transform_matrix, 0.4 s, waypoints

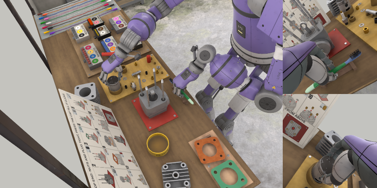R 577 -188 73, 12 0 -99, 99 0 12, 47, tips 15 15 124, 24 77 125, 6 77 125, -10 42 56. L 318 -2 26, 0 0 -100, -100 0 0, 6, tips 16 -34 124, 23 -55 126, 5 -55 125, -12 -53 122. Base. Camera 678 537 891, -18 -57 -80, -89 43 -11
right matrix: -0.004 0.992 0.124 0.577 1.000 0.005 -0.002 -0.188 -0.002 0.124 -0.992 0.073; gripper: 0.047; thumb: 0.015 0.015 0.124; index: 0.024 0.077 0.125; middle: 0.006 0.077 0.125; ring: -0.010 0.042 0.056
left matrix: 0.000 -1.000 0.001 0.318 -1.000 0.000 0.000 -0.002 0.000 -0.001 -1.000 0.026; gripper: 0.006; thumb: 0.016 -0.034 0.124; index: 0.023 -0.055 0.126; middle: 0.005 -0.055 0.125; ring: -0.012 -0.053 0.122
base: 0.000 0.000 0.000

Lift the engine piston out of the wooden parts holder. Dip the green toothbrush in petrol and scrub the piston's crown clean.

right matrix: -0.007 0.994 0.112 0.568 0.987 -0.011 0.159 -0.181 0.160 0.112 -0.981 0.132; gripper: 0.032; thumb: 0.018 0.051 0.114; index: 0.022 0.058 0.121; middle: 0.006 0.059 0.119; ring: -0.010 0.042 0.057
left matrix: -0.051 -0.998 0.025 0.334 -0.991 0.054 0.126 0.053 -0.127 -0.018 -0.992 0.037; gripper: 0.000; thumb: 0.019 -0.069 0.108; index: 0.019 -0.034 0.116; middle: 0.005 -0.047 0.121; ring: -0.012 -0.049 0.120
